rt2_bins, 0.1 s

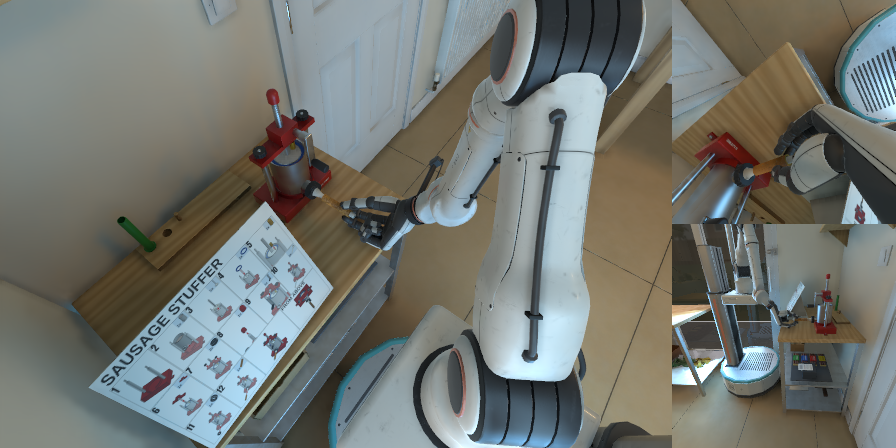R 492 -242 828, 93 32 -18, -17 -6 -98, 19, tips 20 47 176, 33 86 177, 9 89 178, -14 61 79, -31 60 72. Base. Camera 162 152 1614, 36 -37 -86, -77 -63 -5

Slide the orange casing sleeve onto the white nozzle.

0 119 128 128 128 128 128 198 128 128 128 128 128 128 128 128 128 128 127 131 128 127 129 128 128 128
